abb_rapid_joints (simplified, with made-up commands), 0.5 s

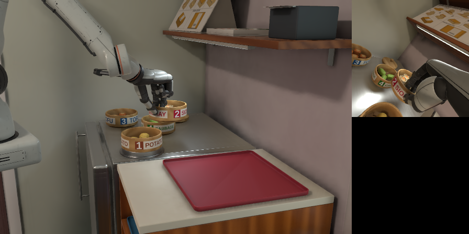R joints 38 11 128 76 55 -145, 579 -155 143, 36 12 -93, 87 33 38, 3, tips 21 53 176, 33 78 178, 9 77 178, -14 60 80, -31 60 72. Torso joints 536. Base. Camera -117 -1175 440, 59 77 -26, 79 -61 0
MoveAbsJ [38.1,10.5,128.0,75.6,54.7,-144.8], v10, fine, tool0;
g_MoveTo 3.0;
Set_thumb [21.5,53.1,175.8];
Set_index [33.2,78.0,177.7];
Set_middle [8.9,76.8,177.7];
Set_ring [-14.0,60.3,79.7];
Set_little [-31.2,59.8,71.9];
Set_torso [536.0];
Set_base [0.0,0.0,0.0];

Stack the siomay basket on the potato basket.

MoveAbsJ [50.5,6.8,131.4,58.0,68.4,-149.3], v200, fine, tool0;
g_MoveTo 0.0;
Set_thumb [23.6,75.7,167.7];
Set_index [30.9,67.3,173.4];
Set_middle [8.0,65.8,172.1];
Set_ring [-14.1,60.6,79.6];
Set_little [-30.7,59.8,71.7];
Set_base [-0.1,-0.1,0.0];
